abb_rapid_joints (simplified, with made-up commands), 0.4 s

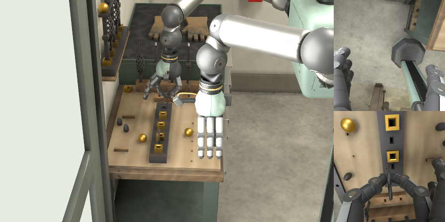R joints 98 41 -112 102 -71 0 151, 539 -225 989, 7 0 -100, 100 -2 7, 0, tips 0 -11 144, 23 79 145, 0 6 146, -23 78 145. L joints 154 58 -142 127 -78 28 -123, 408 338 1183, 0 0 -100, 0 -100 0, 126, tips 0 76 145, 23 -74 147, 0 -74 147, -23 -74 147. Torso joints 837. Base. Camera 479 1578 2025, 3 -85 -52, -100 -3 -1
T_ROB_R: MoveAbsJ [98.4,40.8,-111.7,101.7,-70.8,-0.5,151.2], v10, fine, tool0;
T_ROB_R: g_MoveTo 0.0;
T_ROB_R: Set_thumb [0.0,-10.9,143.9];
T_ROB_R: Set_index [23.0,78.6,144.8];
T_ROB_R: Set_middle [0.0,6.4,145.7];
T_ROB_R: Set_ring [-23.0,78.4,144.9];
T_ROB_L: MoveAbsJ [154.4,57.7,-141.9,126.9,-78.0,27.5,-122.7], v10, fine, tool0;
T_ROB_L: g_MoveTo 126.1;
T_ROB_L: Set_thumb [0.0,75.7,144.9];
T_ROB_L: Set_index [23.0,-74.1,146.5];
T_ROB_L: Set_middle [0.0,-74.1,146.5];
T_ROB_L: Set_ring [-23.0,-74.1,146.5];
Set_torso [837.3];
Set_base [0.0,0.0,0.0];

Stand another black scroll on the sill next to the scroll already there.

T_ROB_R: MoveAbsJ [97.3,27.8,-109.2,95.9,-71.9,1.1,158.8], v300, fine, tool0;
T_ROB_R: Set_thumb [0.0,7.3,134.2];
T_ROB_R: Set_index [23.0,78.2,145.0];
T_ROB_R: Set_middle [0.0,-21.4,128.4];
T_ROB_R: Set_ring [-23.0,77.9,145.1];
T_ROB_L: MoveAbsJ [154.6,57.7,-141.8,126.9,-78.1,27.8,-122.7], v10, fine, tool0;
Set_torso [835.7];
Set_base [-0.1,0.0,0.0];
